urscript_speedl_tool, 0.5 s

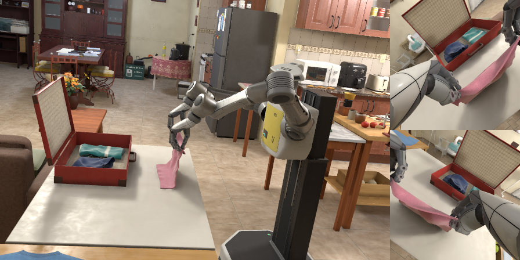R -25 563 1807, 14 98 -13, -97 11 -22, 0, tips 18 46 133, 25 61 135, 7 61 135, -11 57 131. L -4 565 1592, 12 99 7, 99 -12 -3, 1, tips 17 -43 134, 25 -60 136, 7 -61 136, -11 -54 131. Base. Camera 762, 3 29 96, 99 -11 0

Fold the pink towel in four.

speedl(in_tool([-0.003, -0.050, 0.065, 0.08, 0.00, 0.00]), a=5) # right
rq_move(255) # right
set_thumb([0.000, 0.000, 0.000]) # right
set_index([0.000, 0.000, 0.000]) # right
set_middle([0.000, 0.000, 0.000]) # right
set_ring([0.000, 0.000, 0.000]) # right
speedl(in_tool([0.004, 0.050, 0.064, -0.08, 0.00, -0.01]), a=5) # left
rq_move(255) # left
set_thumb([0.000, 0.000, 0.000]) # left
set_index([0.000, 0.000, 0.000]) # left
set_middle([0.000, 0.000, 0.000]) # left
set_ring([0.000, 0.000, 0.000]) # left
set_base([0.000, 0.000, 0.000])
